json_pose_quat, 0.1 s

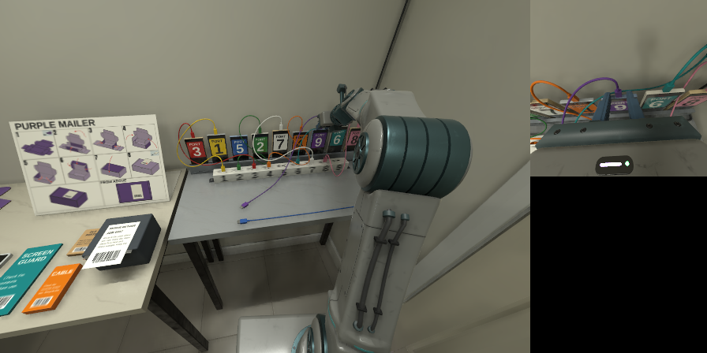R 707 -115 179, 79 10 -61, 13 -99 0, 28. Head -2 38. Camera 10 147 464, 79 -3 -61, -3 -100 0
{"arm": {"position": [0.707, -0.115, 0.179], "rotation": [0.027, -0.895, -0.059, -0.441], "gripper": 0.028}, "head": [-0.033, 0.661]}

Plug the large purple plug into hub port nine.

{"arm": {"position": [0.688, -0.118, 0.185], "rotation": [0.027, -0.900, -0.051, -0.431]}}
